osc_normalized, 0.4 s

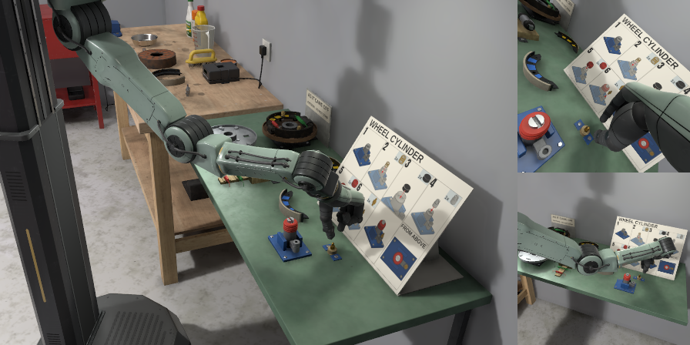R 745 -237 965, 3 2 -100, 68 73 4, 9, tips 20 36 149, 21 76 150, 8 53 90, -13 48 79. Base. Camera 601 -1313 1728, -4 87 -49, 100 6 2

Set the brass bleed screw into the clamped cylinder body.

[0.014, -0.002, -0.081, 0.017, 0.007, 0.063, 0.85, 0.000, 0.000, 0.000, 0.000, 0.000, 0.000, 0.000, 0.000, 0.000, 0.000, 0.000, 0.000, 0.000, 0.000, 0.000]
